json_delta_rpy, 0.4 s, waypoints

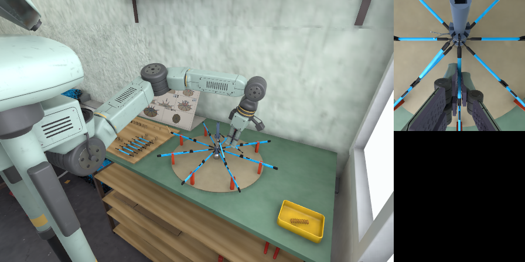R 682 -271 114, 1 27 -96, 100 0 1, 3. Base. Camera 25 -530 562, 73 48 -50, 54 -84 -1

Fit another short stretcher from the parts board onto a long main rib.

{"arm": {"position": {"x": 0.5, "y": 1.8, "z": -15.0}, "grip": 0.00}, "base": {"forward": -0.1, "left": 0.0, "turn_left": 0.0}}
